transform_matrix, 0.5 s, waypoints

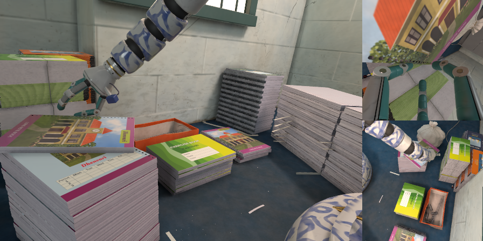R 814 333 275, 28 68 -68, 25 63 73, 47, tips 0 -31 146, 27 16 147, -28 16 147. Camera 140 490 480, 73 -61 -33, -61 -78 9
matrix: -0.925 0.251 0.284 0.814 0.379 0.632 0.676 0.333 -0.009 0.733 -0.680 0.275; gripper: 0.047; thumb: 0.000 -0.031 0.146; index: 0.027 0.016 0.147; middle: -0.028 0.016 0.147

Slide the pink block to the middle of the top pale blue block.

matrix: -0.926 0.253 0.281 0.760 0.378 0.633 0.675 0.349 -0.007 0.731 -0.682 0.274; gripper: 0.048; thumb: 0.000 -0.032 0.147; index: 0.026 0.016 0.146; middle: -0.027 0.016 0.147
